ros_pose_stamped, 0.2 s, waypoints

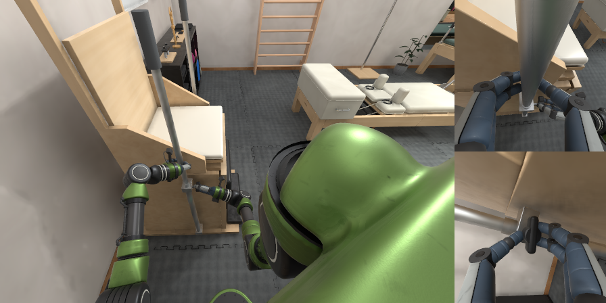R 569 -351 679, 93 32 -20, -1 -50 -86, 16, tips 0 -18 144, 12 17 146, -12 13 143. L 611 -314 866, 49 -65 -58, -80 -61 0, 18, tips 0 18 145, 12 -15 146, -12 -19 146. Camera 88 -61 1484, 48 -51 -71, -73 -69 0
right_pose: {position: {x: 0.5693, y: -0.3515, z: 0.6793}, orientation: {x: -0.721, y: 0.281, z: -0.482, w: 0.411}}
right_gripper: {position: 0.0165}
right_thumb: {thumb_x: 0.0000, thumb_y: -0.0185, thumb_z: 0.1436}
right_index: {index_x: 0.0115, index_y: 0.0174, index_z: 0.1464}
right_middle: {middle_x: -0.0115, middle_y: 0.0128, middle_z: 0.1426}
left_pose: {position: {x: 0.6106, y: -0.3138, z: 0.8656}, orientation: {x: 0.796, y: -0.395, z: 0.411, w: 0.203}}
left_gripper: {position: 0.0181}
left_thumb: {thumb_x: 0.0000, thumb_y: 0.0182, thumb_z: 0.1445}
left_index: {index_x: 0.0115, index_y: -0.0153, index_z: 0.1460}
left_middle: {middle_x: -0.0115, middle_y: -0.0186, middle_z: 0.1460}

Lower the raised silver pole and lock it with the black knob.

right_pose: {position: {x: 0.5705, y: -0.3532, z: 0.6800}, orientation: {x: -0.680, y: 0.431, z: -0.386, w: 0.450}}
right_gripper: {position: 0.0016}
right_thumb: {thumb_x: 0.0000, thumb_y: 0.0042, thumb_z: 0.1350}
right_index: {index_x: 0.0115, index_y: -0.0076, index_z: 0.1334}
right_middle: {middle_x: -0.0115, middle_y: -0.0101, middle_z: 0.1301}
left_pose: {position: {x: 0.6100, y: -0.3118, z: 0.8589}, orientation: {x: 0.801, y: -0.394, z: 0.404, w: 0.200}}
left_gripper: {position: 0.0044}
left_thumb: {thumb_x: 0.0000, thumb_y: -0.0118, thumb_z: 0.1294}
left_index: {index_x: 0.0115, index_y: 0.0096, index_z: 0.1340}
left_middle: {middle_x: -0.0115, middle_y: 0.0078, middle_z: 0.1345}
